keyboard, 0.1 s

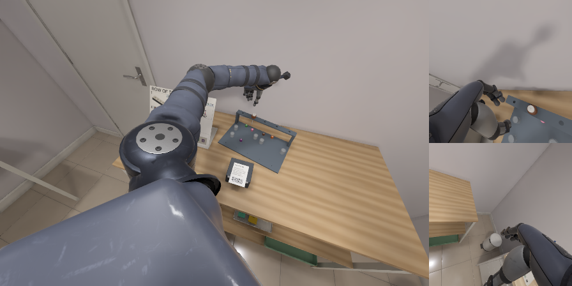R 468 199 -326, 0 100 0, 89 0 46, 96, tips 15 -12 123, 21 106 124, 4 106 125, -13 107 122, -28 104 102. L 210 482 694, -1 100 -1, 32 0 -95, 37, tips 16 -21 124, 24 -73 126, 6 -73 125, -10 -40 66, -21 -39 60. Base. Head 63 51. Camera 724, 0 77 63, 100 0 0

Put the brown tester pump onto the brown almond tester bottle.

L> d8 f19 w5 x1
